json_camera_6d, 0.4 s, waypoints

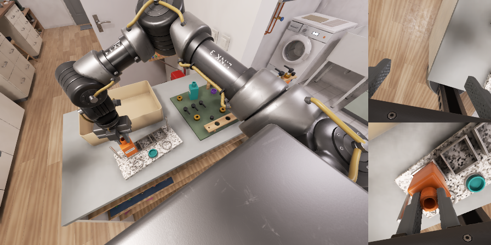R -246 73 543, 0 60 80, 97 -20 14, 22. L -561 110 339, 0 60 80, 83 -45 34, 110. Base. Head -34 53. Camera 605, 0 -60 -80
{"right": {"position": [-0.246, 0.073, 0.543], "rotation": [-0.243, -0.774, 0.584, 0.970, -0.196, 0.144], "gripper": 0.022}, "left": {"position": [-0.561, 0.110, 0.339], "rotation": [-0.561, -0.660, 0.500, 0.828, -0.447, 0.339], "gripper": 0.110}, "base": [0.000, 0.000, 0.000], "head": [-0.596, 0.922]}

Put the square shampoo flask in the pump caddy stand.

{"right": {"position": [-0.246, 0.074, 0.544], "rotation": [-0.243, -0.774, 0.585, 0.970, -0.197, 0.143], "gripper": 0.036}, "left": {"position": [-0.561, 0.110, 0.339], "rotation": [-0.561, -0.660, 0.500, 0.828, -0.447, 0.339], "gripper": 0.110}, "base": [0.000, 0.000, 0.000], "head": [-0.595, 0.922]}
